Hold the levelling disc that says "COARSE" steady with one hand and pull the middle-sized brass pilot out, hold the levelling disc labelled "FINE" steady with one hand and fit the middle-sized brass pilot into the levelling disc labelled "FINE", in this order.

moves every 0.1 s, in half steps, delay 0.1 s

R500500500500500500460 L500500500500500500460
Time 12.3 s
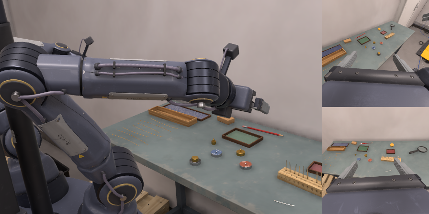C522 R541580443549551571581504441110e435539393 L461587532590544490491497400110e349535494

R496508514496498502460 L509510495500500500460
R492524536490494503460 L521526489501500502460
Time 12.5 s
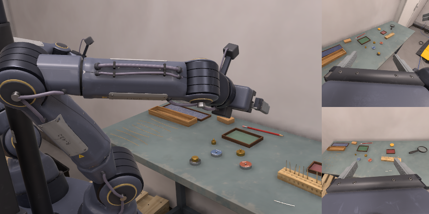C522 R541580443549551571581504441110e435539393 L461587532590543490491497400110e349535494

R487542561482488505500 L538546482502500504460
R483554579477484508500 L550560478502500504471
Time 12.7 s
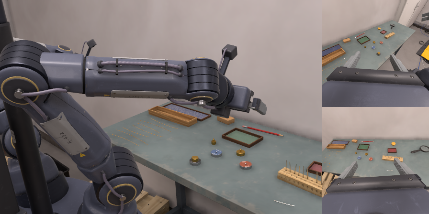C522 R540583448546554570582503444106e436538394 L463590530589544490491497400082e350535495

R481560587475484509460 L558568476500500504500
R481562587473484510460 L558568476500498504500
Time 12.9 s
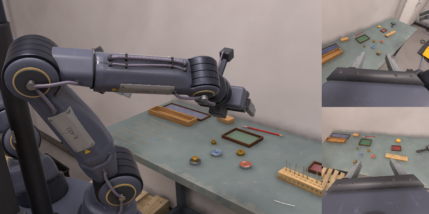C522 R538589457540562567586500448077e440537396 L469597528589545491491497400060e355533500

R478564586473484510464 L557568474503498505500
R476566587472482508500 L557570474
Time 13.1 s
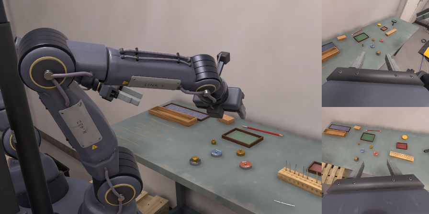C522 R536596466534569563588499453060e445534398 L475604525588547491492497400060e362533505

R475566586474482507500 L558572474502500504500
R475566586475482509500 L558570476500500504500
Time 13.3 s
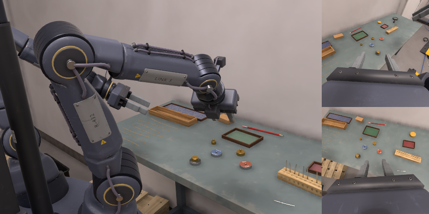C522 R534603475529576558591497459034e452532401 L481611523587548492492498400060e370532510

R475566581475484509500 L558568476503498505500
R474568579473484510500 L556568477503498505500
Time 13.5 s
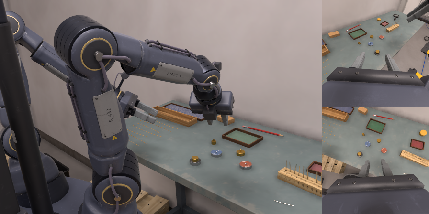C522 R532610483523582552594497465034e462530405 L487618520586550491492498400060e380533516

R477556564479486507500 L547558482
R482536543487490505500 L533536489
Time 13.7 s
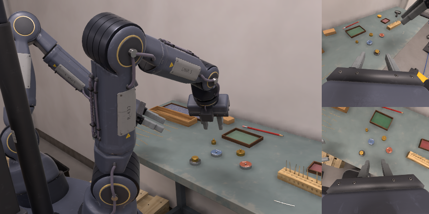C522 R529617491517588545596497471034e474530407 L493626518585552493492498400060e391535518

R485522526492494502500 L519522492501500502500
R486518521492494502500 L512518493
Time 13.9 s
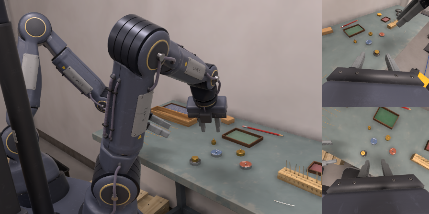C522 R528620495514589542596497474034e485532408 L496629517585552493492499400060e398536518

R489520522492494502500 L515520494
R492522523492496502500e543512522 L515520494
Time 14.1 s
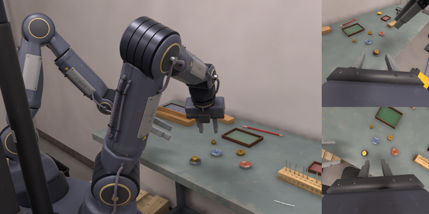C522 R527622497513591540597497476034e490534409 L498631516585553493492499400060e401536518

R489522522492496502500e525504534 L517520493501500502500
R484528525490494503500e516500548 L520524491
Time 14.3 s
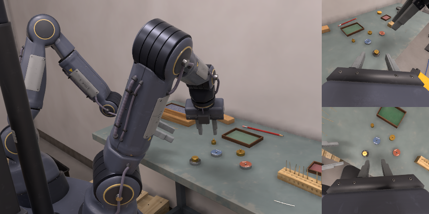C522 R527625500512592537597497477034e496536411 L500633516584553493492499400060e405537517

R483534527488492504500e519502558 L525530491501498502500
R480540531488490504500e520504564 L527536490
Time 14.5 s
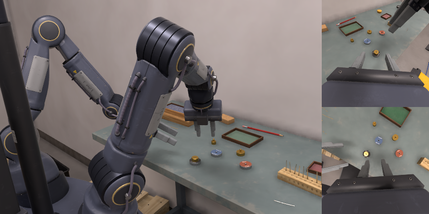C522 R525628502509594534598498479034e497536415 L502636515584554493492499400060e409538517

R479542529487490505500e520508564 L528536492501500502500
R477546526486492503500e520510567 L528538492501500502500
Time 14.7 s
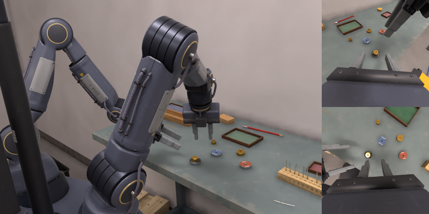C522 R523632506507595530599498483034e499536422 L505640514584554493493499400060e415540516

R474550523484492504500e518512568 L530538493501500502500
R478540514488492504500e509508552 L524530494501500502500
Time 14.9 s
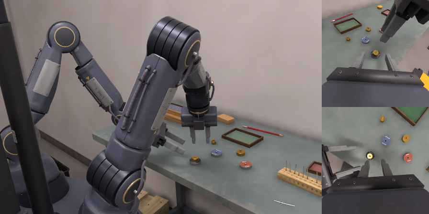C522 R521638508505597525599499486034e502537429 L508644513583555494493499400060e420543515

R484526504e503506532 L516520496
R491510500498498501500
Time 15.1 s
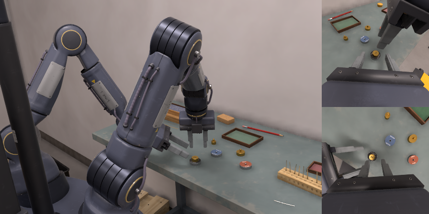C522 R519642510502598521599500489034e503538435 L511647513583556494493500400060e425545515

hold
hold
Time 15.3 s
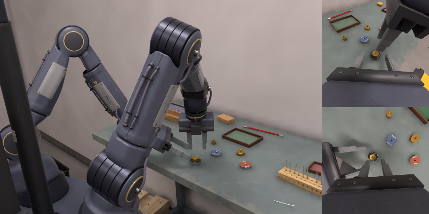C522 R519643510502598521599500489034e503538436 L512648513583556494493500400060e426546514

hold
R497498499
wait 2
R495498498 L497496499
hold
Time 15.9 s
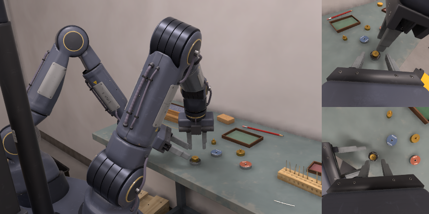C522 R518642510502598521599500489034e503538436 L511648513583556494493500400060e426546514

L496498497
hold
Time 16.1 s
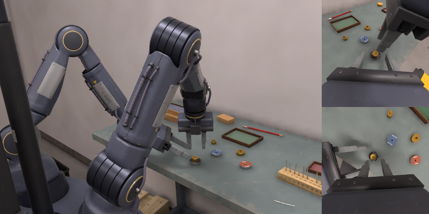C522 R518642510502598521599500489034e503538436 L511648513583556494493500400060e426546514

hold
R494512506 L506508499
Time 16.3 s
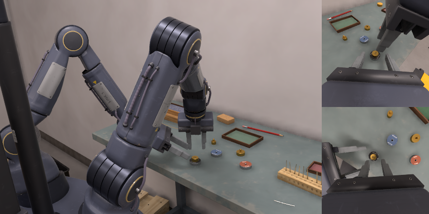C522 R518642510502598521599500489034e503538436 L511648513583556494493500400060e426546514

R490528512e497504533 L517518498
R489540513e493506547 L523526497
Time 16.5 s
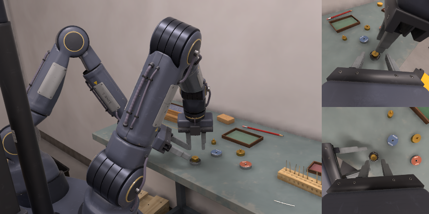C522 R518644510502598521599500489034e503538437 L512649513583556494493500400060e427546514

R490542512e492508545 L521528498
R492536506e497508538 L514524497
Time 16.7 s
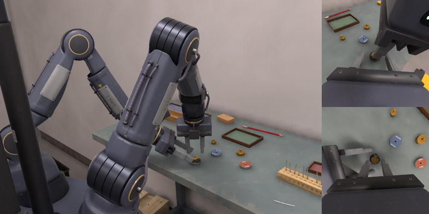C522 R517649512502598521599500489034e502539441 L515652512583556494492500400060e430549514

R495528503e497508529 L510518497
R496518502e497504520 L504512498
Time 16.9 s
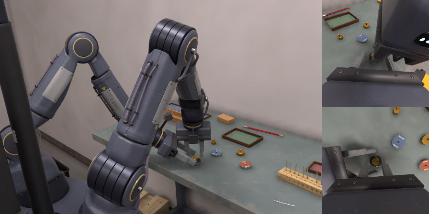C522 R516652513502598521599500489034e502540445 L517654512583556494493500400060e433551514

R498512501e497504515 L502510499
hold
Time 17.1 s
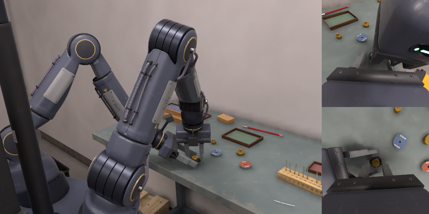C522 R516654513502598521599500489034e501540447 L517656512583556494492500400060e434552514

hold
hold
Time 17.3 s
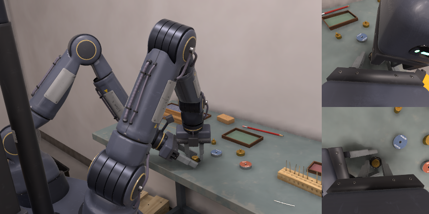C522 R516655513502598521599500489034e501540448 L517656512583556494493500400060e435553514

L498498501500500500468
hold
L497498499
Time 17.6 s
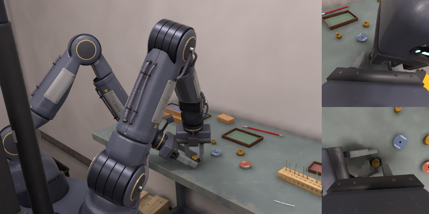C522 R516655513502598521599500489034e501540448 L517656512583556494493500400060e435553514

hold
hold
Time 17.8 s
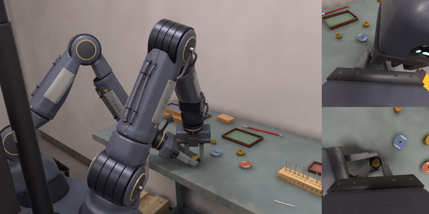C522 R516655513502598521599500489034e501540448 L517656512583556494493500400040e435553514

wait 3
R497500499500500500465
hold
hold
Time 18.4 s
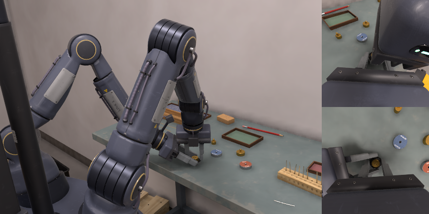C522 R516655513502598521599500489034e501540448 L517656512583556494493500400039e435553514

hold
R497498499
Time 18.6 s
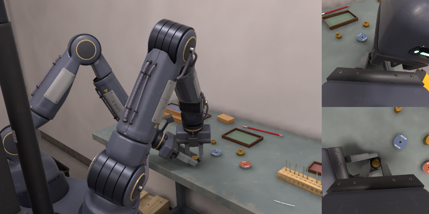C522 R516655513502598521599500489025e501540448 L517656512583556494493500400039e435553514

hold
R497496499
R497494499
R497490499e490496503
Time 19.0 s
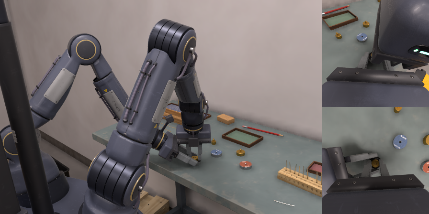C522 R516655513502598521599500489023e501540448 L517656512583556494493500400039e435553514

R497486499e487494500
R496482500e486492496
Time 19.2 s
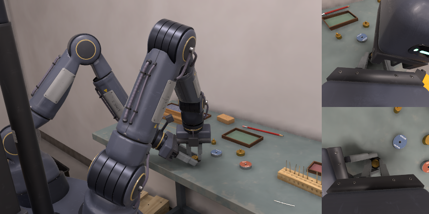C522 R516654513502598521599500489023e500540448 L517656512583556493492500400039e435552514

R497476499e487492493
R497472499e484488491
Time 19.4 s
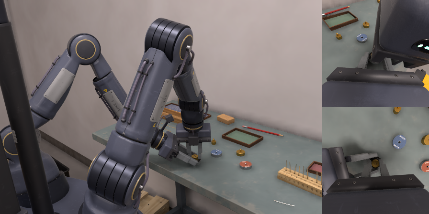C522 R516653513502598521599500489023e499539448 L517656512583556494492500400039e435552514

R497470499e482488491
R497474499e484492495
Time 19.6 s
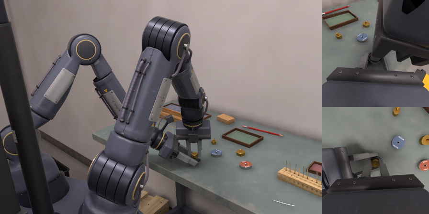C522 R516650513502598521599500489023e497538447 L517656512583556494493500400039e435553514

hold
hold
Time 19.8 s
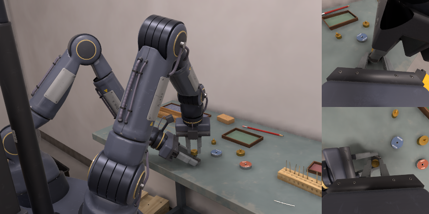C522 R516648513502598521599500489023e495537446 L517656512583556494493500400039e435553514

hold
R499498498
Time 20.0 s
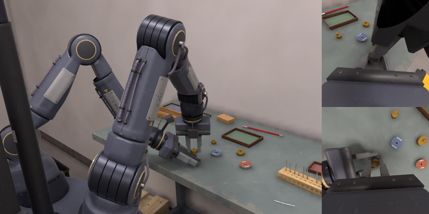C522 R516647513502598521599500489023e495537446 L517656512583556494493500400039e435553514

hold
R499498498
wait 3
L497498499500498500521
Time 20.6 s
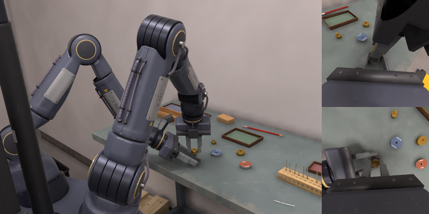C522 R516647513502598521599500489023e495537446 L517656512583556494493500400039e435553514

hold
hold
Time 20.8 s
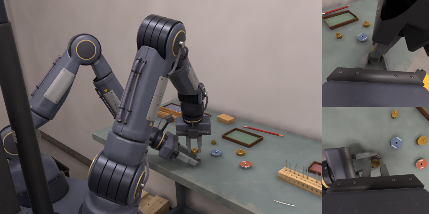C522 R516647513502598521599500489023e495537446 L517656512583556494493500400039e435553513

hold
hold
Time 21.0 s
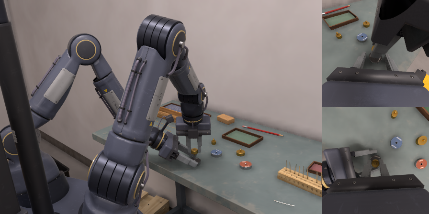C522 R516647513502598521599500489023e495537446 L517656512583556494493500400060e435552513

hold
R502490495 L496490500502502499500
R510476488499502498500 L487476500502504499500
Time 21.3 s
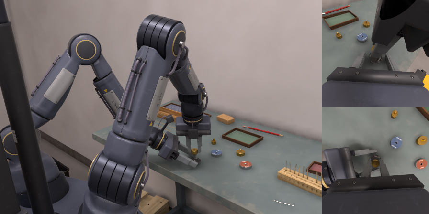C522 R516647513502598521599500489023e495537446 L517656512583556494493500400060e435552513

R525464480499504498500 L492460498500504500500
R547460473500506500500 L510448490500506500500
